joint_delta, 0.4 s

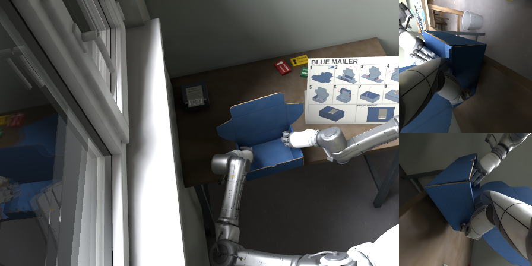R joints 71 34 -89 100 12 -45 27, 704 50 865, 69 -14 -71, 23 97 3, 15, tips 17 38 132, 25 70 134, 7 68 136, -11 66 132. L joints 38 51 -31 95 80 -57 -99, 743 284 839, 75 -5 -66, 29 92 26, 4, tips 17 -41 133, 24 -64 133, 5 -58 135, -11 -57 129. Torso joints 666. Base. Camera -125 539 2373, 56 -7 -82, -34 -93 -15

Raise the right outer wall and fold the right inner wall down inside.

R501504504503501497503486t501522490i498488496m499481491r500493498 L500496494491497499495497t503470486i499513496m501510496 B500500500
